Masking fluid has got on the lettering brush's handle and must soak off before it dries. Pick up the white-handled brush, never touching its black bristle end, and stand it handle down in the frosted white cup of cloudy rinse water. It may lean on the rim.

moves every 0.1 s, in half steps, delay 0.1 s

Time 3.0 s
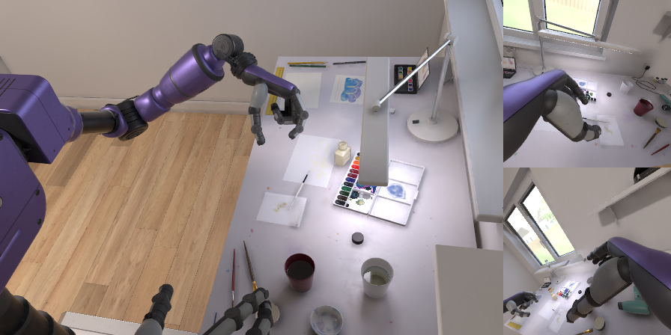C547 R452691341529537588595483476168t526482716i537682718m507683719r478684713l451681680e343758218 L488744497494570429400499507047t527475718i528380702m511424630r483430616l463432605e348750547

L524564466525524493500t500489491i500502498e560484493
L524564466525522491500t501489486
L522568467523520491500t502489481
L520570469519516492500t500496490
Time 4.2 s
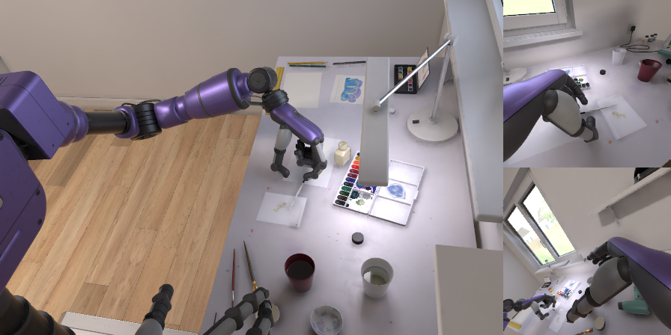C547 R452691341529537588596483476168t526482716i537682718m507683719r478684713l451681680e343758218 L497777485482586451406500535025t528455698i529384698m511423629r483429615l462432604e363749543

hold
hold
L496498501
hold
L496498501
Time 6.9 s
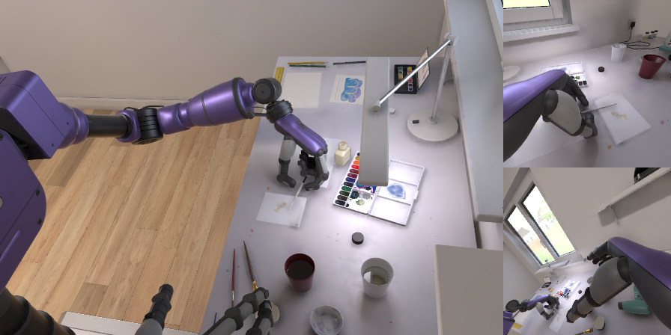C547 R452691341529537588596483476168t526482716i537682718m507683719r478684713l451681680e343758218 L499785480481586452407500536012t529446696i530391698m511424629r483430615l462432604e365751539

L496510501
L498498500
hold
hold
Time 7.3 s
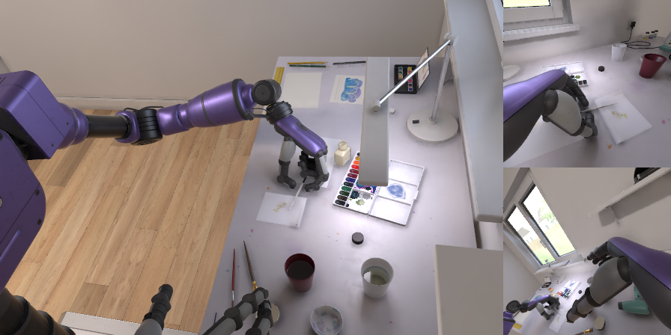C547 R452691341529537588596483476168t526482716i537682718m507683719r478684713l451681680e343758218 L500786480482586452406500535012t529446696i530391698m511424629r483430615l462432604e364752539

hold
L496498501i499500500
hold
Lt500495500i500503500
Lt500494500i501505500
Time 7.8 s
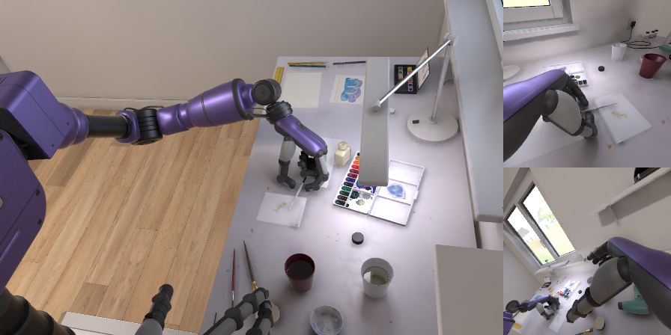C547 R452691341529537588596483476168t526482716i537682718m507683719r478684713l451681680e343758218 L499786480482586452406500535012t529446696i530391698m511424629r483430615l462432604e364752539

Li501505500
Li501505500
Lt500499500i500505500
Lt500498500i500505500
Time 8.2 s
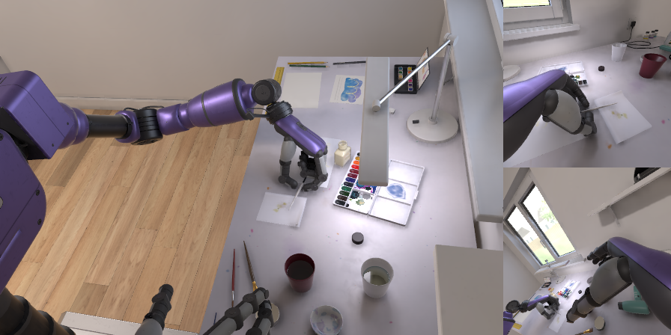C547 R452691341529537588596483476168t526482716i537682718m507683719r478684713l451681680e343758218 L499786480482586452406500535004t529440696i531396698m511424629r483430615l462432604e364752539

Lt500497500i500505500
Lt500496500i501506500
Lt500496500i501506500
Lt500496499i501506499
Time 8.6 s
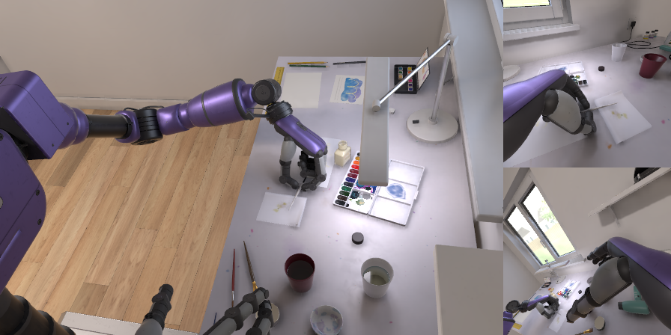C547 R452691341529537588596483476168t526482716i537682718m507683719r478684713l451681680e343758218 L499786480482586452406500535000t529436696i531402699m511424629r483430615l462432604e364752539

Lt500496499i500505499
Lt500496500
Lt500496500
Lt500501500
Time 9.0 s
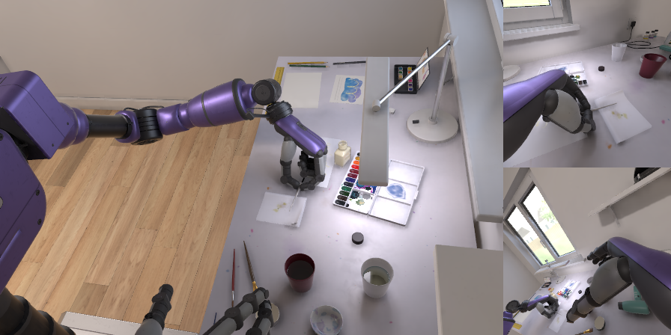C547 R452691341529537588596483476168t526482716i537682718m507683719r478684713l451681680e343758218 L499786480482586452406500535000t530433696i532406698m511424629r483430615l462432604e364752539

Lt500499498i500503498m500500497r500500497l501500498
Lm500501494r500500495l501499495
Lt501497499i501504499r500500495
Lm500500494r500500495l501499496
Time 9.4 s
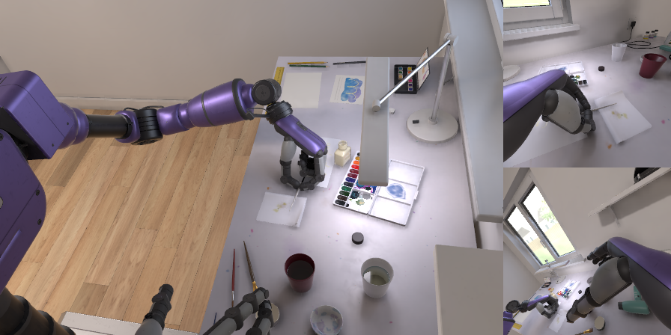C547 R452691341529537588596483476168t526482716i537682718m507683719r478684713l451681680e343758218 L499786480482586452406500535000t529433695i532408697m512425625r483430612l463431601e364752539

Lt500497499i500502500m500500494r500499495l501499496
Lr500499495l500499496
Lm500499497r500498497
L498496500i500501499m499499499
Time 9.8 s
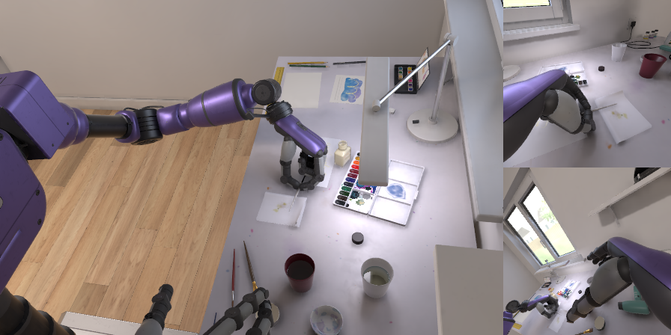C547 R452691341529537588596483476168t526482716i537682718m507683719r478684713l451681680e343758218 L499786480482586452406500535000t529433696i532408698m512425619r483429607l463430596e364752539

L498486498m499499500r499499500l501500500
L497472495
L497456484500500498500
L496446472499500496500t501497499m500500501
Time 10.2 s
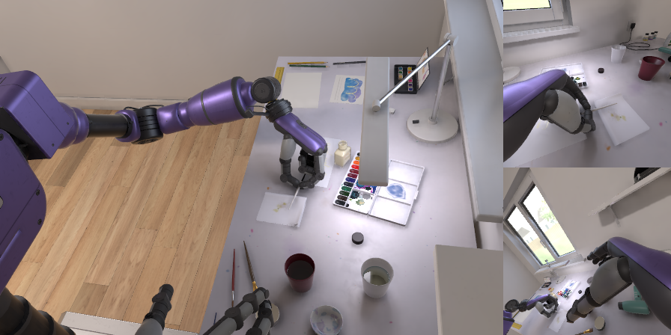C547 R452691341529537588596483476168t526482716i537682718m507683719r478684713l451681680e343758218 L499782479482586451406500535000t529433696i532408698m511424618r482428605l462429595e365751539

L495442456494498493500m500499500r500499499
L492440442489498486500i500502499m500499499r500499498l501500499
L492444432483498479500t501496499i501503499m500499497r500498497l500499498
L491448430480498476500t501496498m500499496r500499496l500499497
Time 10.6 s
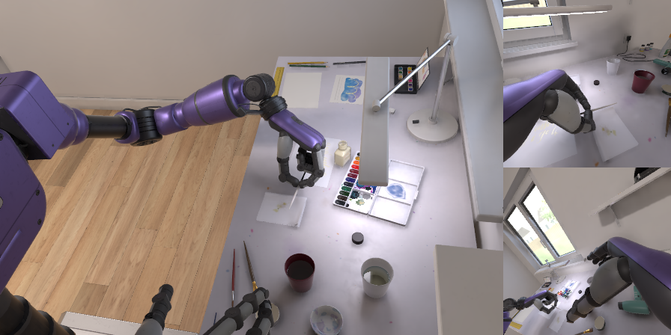C547 R452691341529537588596483476168t526482716i537682718m507683719r478684713l451681680e343758218 L499770468490584447406509533000t529433696i532408698m511423618r483428604l463429595e364752539

L491454428482496471500i501504499m500499495r500499496l500499496
L495456427485496468500t500495498m500499495r499499496l500499497
L494458426489496468500r499498497l500499497
L498460423491496469500e487554429
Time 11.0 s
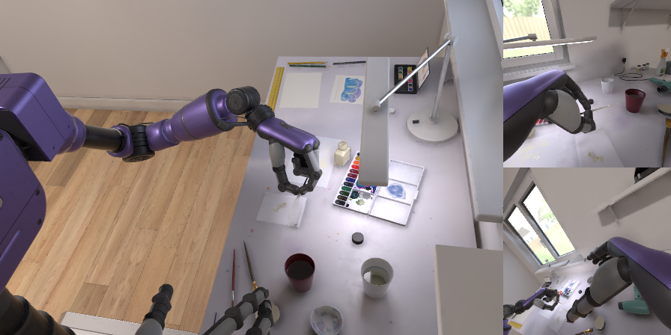C547 R452691341528537588596483477168t526482716i537682718m507683719r478684713l451681680e343758218 L500759452510579440410533528000t529433696i532408698m511421612r482426600l461428591e355763530

L499462420495496468500
L499462420497496466500
L501462420501496465500
L503464420503496467500
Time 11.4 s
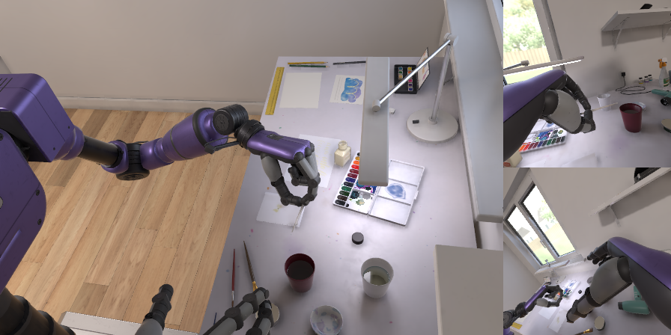C547 R452691341529537588596483476168t526482716i537682718m507683719r478684713l451681680e343758218 L501750435531573440420554525000t529433696i532408698m511421611r482425599l461427589e350773518

L507464419507496468500e515532427
L510464420511496467500e521528426
L512464422514498468500e528522431
L514466421516498470500e533516436
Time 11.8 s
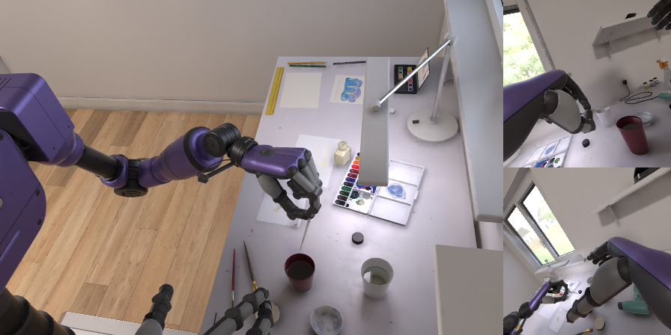C547 R452691341529537588596483476168t526482716i537682718m507683719r478684713l451681680e343758218 L505743419550569447434570528000t529433696i532408698m511421611r482425599l461427589e350780504

L519468424518498470500e539510441
L521472426520498471500
L524474431523500475500
L527476435526500476500
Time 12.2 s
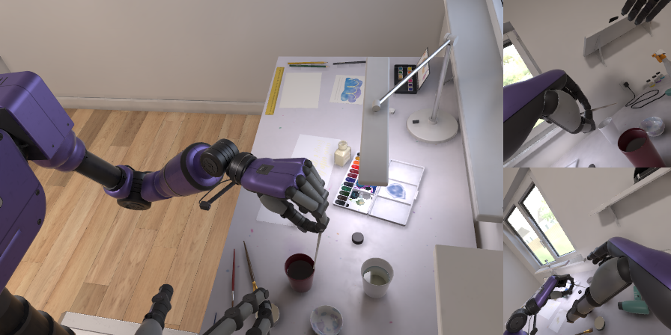C547 R452691341529537588596483476168t526482716i537682718m507683719r478684713l451681680e343758218 L511736404564565459448576539000t529433696i532408698m511421611r482425599l461427589e356783492

L530478440528502478500
L531480444528502480500
L535482454529504482500t501495497m500500499r500499499
L538486459531504483500e574470492
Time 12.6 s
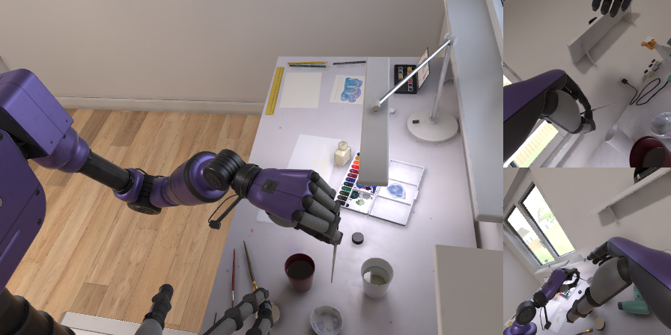C547 R452691341529537588596483476168t526482716i537682718m507683719r478684713l451681680e343758218 L519731392574562473459573555000t529433696i532408698m511421611r482425599l461427589e368781485

L542490467532506485500e577464498
L541494471532508489500e581456507
L542496479533508491500e581448517
L542498487533508493500
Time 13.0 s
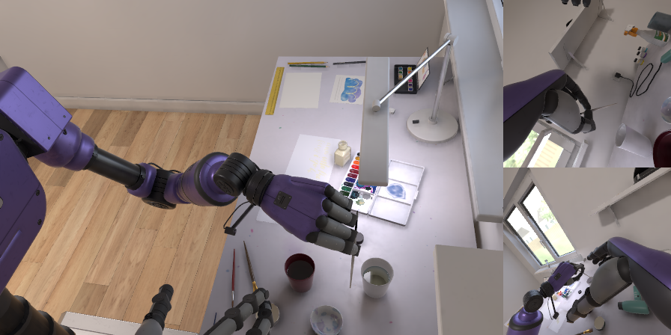C547 R452691341529537588596483476168t526482716i537682718m507683719r478684713l451681680e343758218 L528730386579560487467559574000t529433696i532408698m511421610r482425598l461427589e383774484

L544502495534510495500
L543504501534510497500
L540508506533510499500
L537508509531512502500
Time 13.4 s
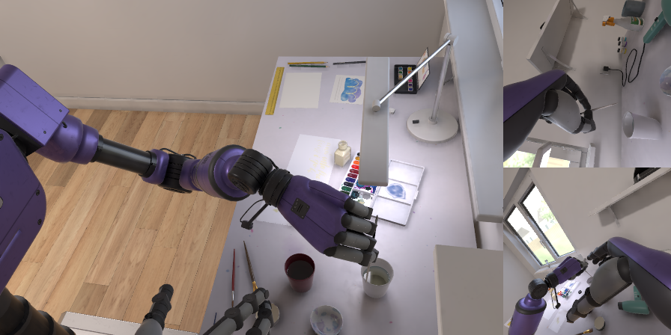C547 R452691341529537588596483476168t526482716i537682718m507683719r478684713l451681680e343758218 L538730385580559499473538589000t529433696i532408698m511421610r482425598l461427589e398762488

L535510513529512502500
L532510516525510503500
L526514517519508504500
L519512514513506503500
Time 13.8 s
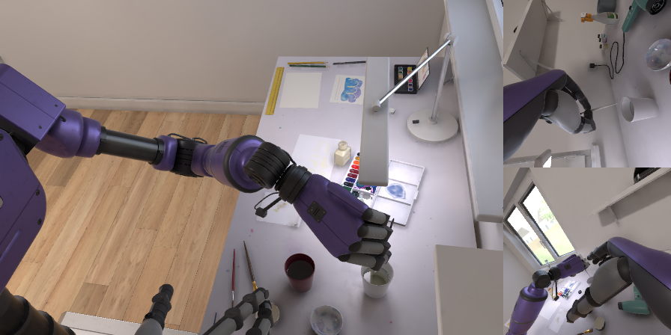C547 R452691341529537588596483476168t526482716i537682718m507683719r478684713l451681680e343758218 L545733388580560507478519596000t529433696i532408698m511421610r482425598l461427589e410749493

L511508512
hold
L498498500500500500500t502495498i500503499
Lt502497499i500502499m500500502r500501501l501500502
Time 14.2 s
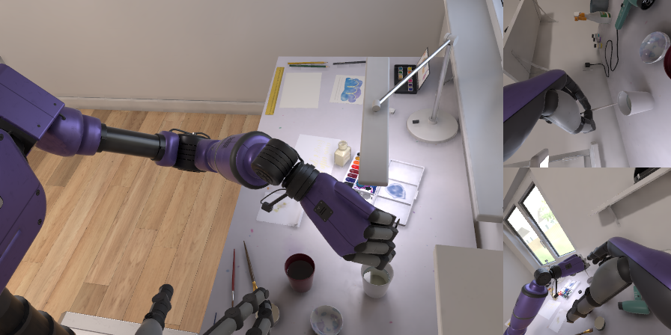C547 R452691341529537588596483476168t526482716i537682718m507683719r478684713l451681680e343758218 L548735390579561508480513597000t529433696i532408698m511421610r482425598l461427589e413745495

Lt501497499i500501499m500501505r500502504l502501504
Lm500501506r500502505l502502505
L497508503500502502500m500501506r500502504
L496522501501504504500
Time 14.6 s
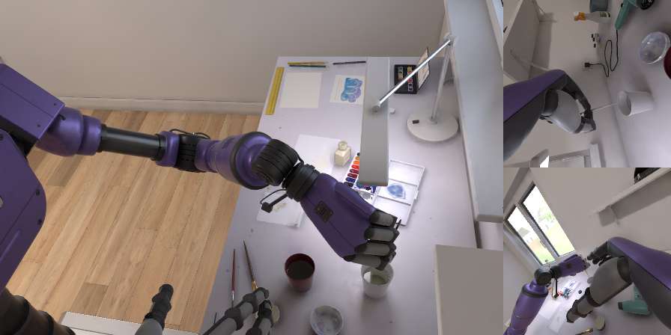C547 R452691341529537588596483476168t526482716i537682718m507683719r478684713l451681680e343758218 L548735390579561508480512597000t530432696i532407698m511423615r483427603l462429593e413745494

L496536501501504506500m500501503r500501502l501500502
L496544501501506506500
L491550498501508504500m499500500l501500500
L489556498502508502500i500503499
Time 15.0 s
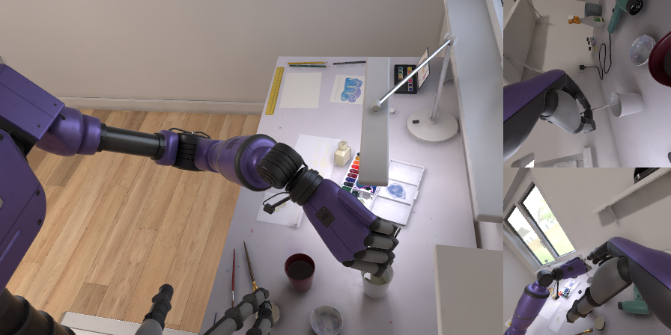C547 R452691341529537588596483476168t526482716i537682718m507683719r478684713l451681680e343758218 L548744390577564506484510598000t530432696i532407698m512424618r483428605l462429595e412745496

L489556498504508501500t501497499m500499499r500499499e490514492
L493548497504506499500m500499498r500499498e494512489
L493538495502504500500l500499499e498508490
L491532498502504502500e500506490
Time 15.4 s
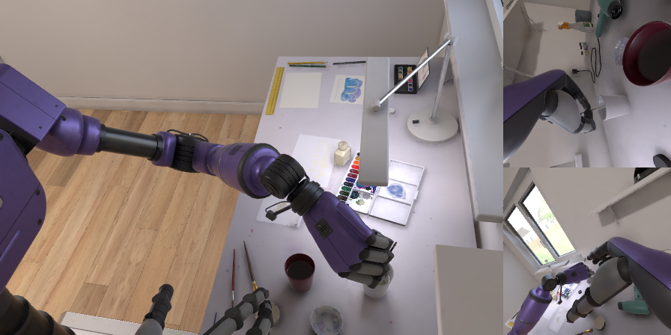C547 R452691341529537588596483476168t526482716i537682718m507683719r478684713l451681680e343758218 L546755389577564504489507599000t530432696i532408698m511423616r483427604l462429595e408748498

L494520499i500502499m500500501l501500500e502502489
L496512499m500501502r499500501l501501501
L496506501
Lm500500502r500501502l501500501
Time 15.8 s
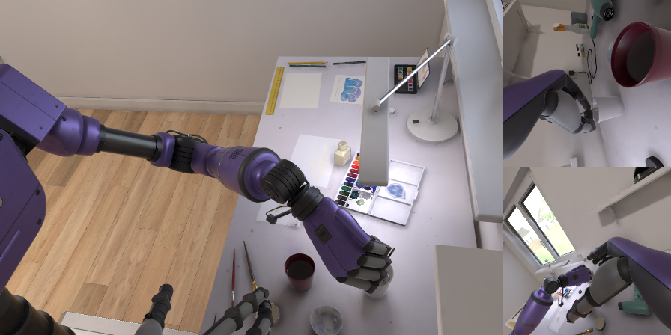C547 R452691341529537588596483476168t526482716i537682718m507683719r478684713l451681680e343758218 L545760388577564503490507599000t530432696i532407698m511423617r483427604l462429595e407750498

hold
hold
hold
Lt500498499i500502499
Lt500499500i500501500
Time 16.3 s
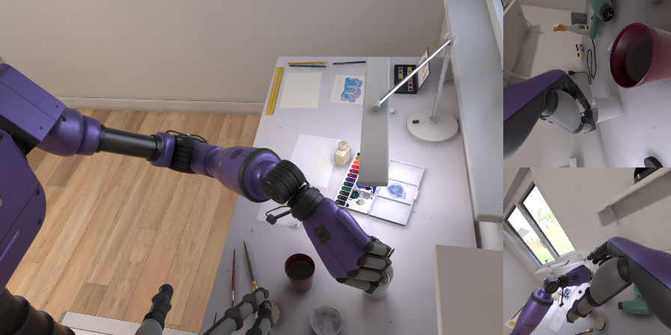C547 R452691341529537588596483476168t526482716i537682718m507683719r478684713l451681680e343758218 L545760388576564503490507599000t530432696i532407698m512423618r483428606l463429595e407750498

Lt500501500i500499500l499500500
Lt500502500i500498500l499500500
Lt500504500i499496500l500500501
Lt500506500i499491500m500500504r500500503l501501504
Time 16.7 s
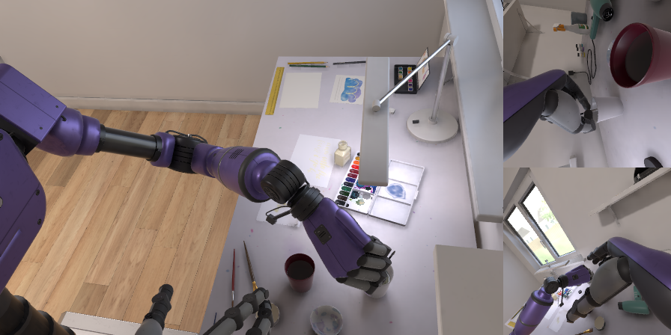C547 R452691341529537588596483476168t526482716i537682718m507683719r478684713l451681680e343758218 L545760388576564503490507599000t530433696i532406698m511423618r483428606l461429595e407750498

Lt500504500m500502506r500503505l502502505
Lm500503507r500503506l502502505
Lm499501506r500502505l501501504
Ll500500503
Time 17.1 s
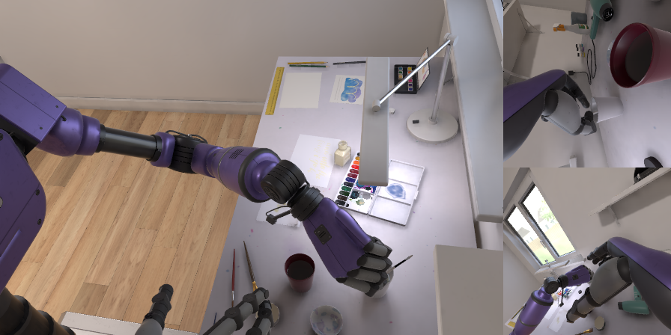C547 R452691341529537588596483476168t526482716i537682718m507683719r478684713l451681680e343758218 L545760388576564503490507599001t529438696i531398698m512425624r483430611l463431600e407750498

Lt500502500i499498500m499499503r500499503l500500503
L490492500t500504500i499497500m500499503
L479486498t500503500i499498499
L467480499t500506500i499495499
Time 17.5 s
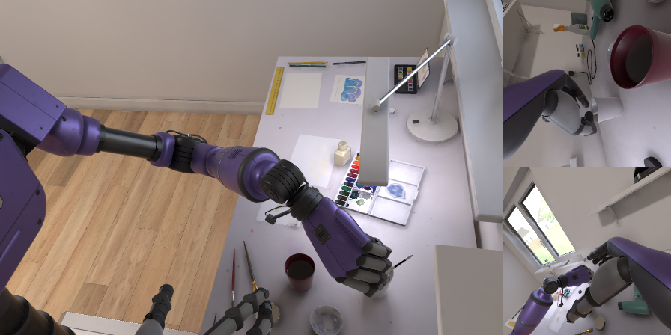C547 R452691341529537588596483476168t526482716i537682718m507683719r478684713l451681680e343758218 L544760388576564503490507599005t529441696i530394699m511424629r483430615l463432604e407750499

L459478499t500502500i500499500
L450474496t500508500i500493500m499500500
L442468496t500502500i500498500m499500500
L436464497t499509500i499491500
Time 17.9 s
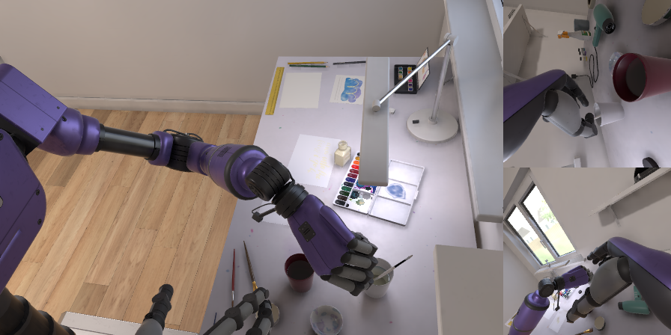C547 R452691341529537588596483476168t526482716i537682718m507683719r478684713l451681680e343758218 L535755388577564503490507599013t529446696i530390698m511424630r483430615l463432604e404751501

L434464498t500501500i500499500
L442468498t499508501i498492502
L450474496t500505502m501500500
L460480496t498508509i496490510e503504487
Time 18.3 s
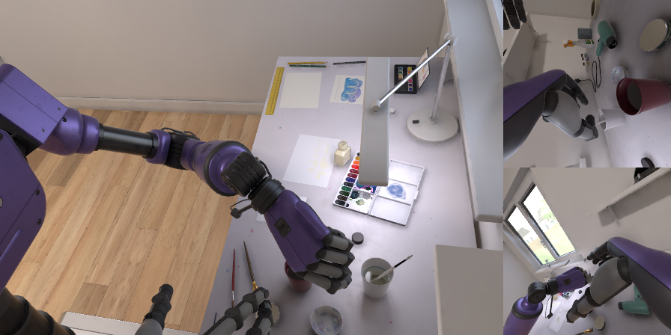C547 R452691341529537588596483476168t526482716i537682718m507683719r478684713l451681680e343758218 L522748387577563503490507599023t528452696i529383699m510424630r483430615l463432604e401752505

L469484498t497509510e505504487
L482490500t497508508
R498498500 L494494499t498502503i500500501
Lt499501501
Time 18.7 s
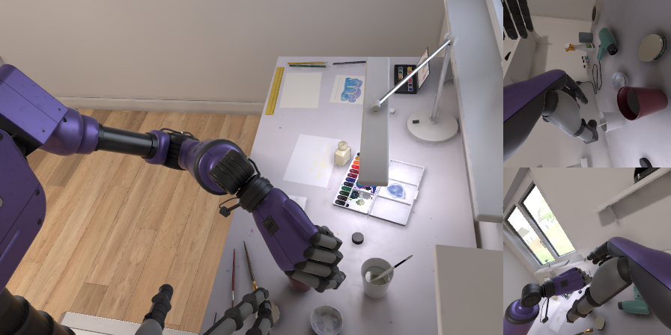C547 R452691341529537588596483476168t526482716i537682718m507683719r478684713l451681680e343758218 L516745387577564503490507599037t526463707i526375709m511424630r483430615l463432604e400753505

Lt498501500
Lt501502499
Lt502499499
Lt502498499
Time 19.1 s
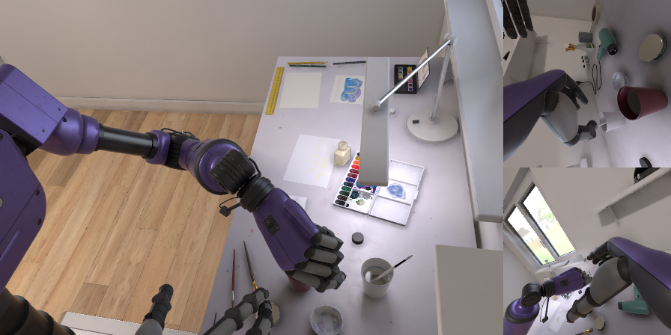C547 R452691341529537588596483476168t526482716i537682718m507683719r478684713l451681680e343758218 L517745387576564503490507599038t525463707i526375709m511424630r483430615l463432604e400752505

hold
hold
hold
hold
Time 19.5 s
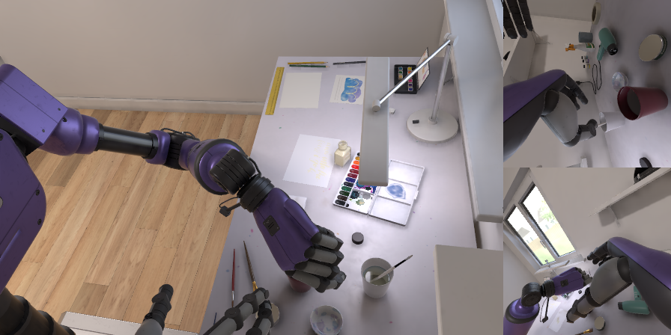C547 R452691341529537588596483476168t526482716i537682718m507683719r478684713l451681680e343758218 L517745387576564503490507599035t527461707i526375709m511424630r483430615l463432604e401752505

hold
hold
hold
hold
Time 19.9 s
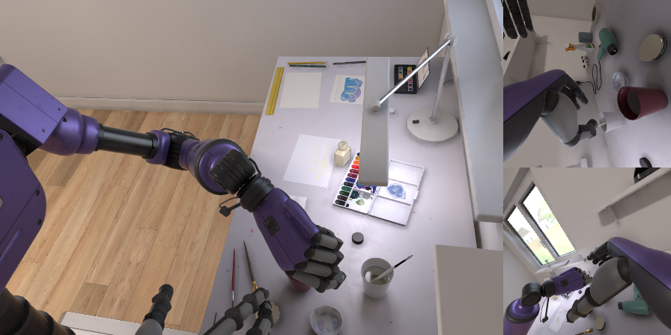C547 R452691341529537588596483476168t526482716i537682718m507683719r478684713l451681680e343758218 L517745387576564503490507599035t527461706i526375709m511424630r483430615l463432604e401752505

done
